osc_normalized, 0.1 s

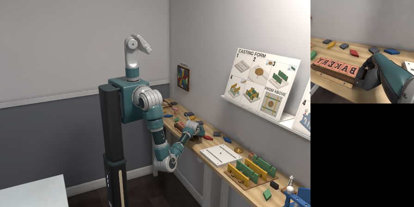R 494 -12 41, 11 62 -78, 99 -13 3, 22, tips 18 20 124, 15 68 125, 6 45 62, -10 43 56, -22 42 51. Base. Camera -573 -1225 882, 49 79 -36, 84 -54 -2

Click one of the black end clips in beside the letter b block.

[0.001, 0.001, -0.009, 0.000, 0.000, 0.000, 0.84, 0.000, 0.000, 0.000, 0.000, 0.000, 0.000, 0.000, 0.000, 0.000, 0.000, 0.000, 0.000, 0.000, 0.000, 0.000, 0.000, 0.000, 0.000]
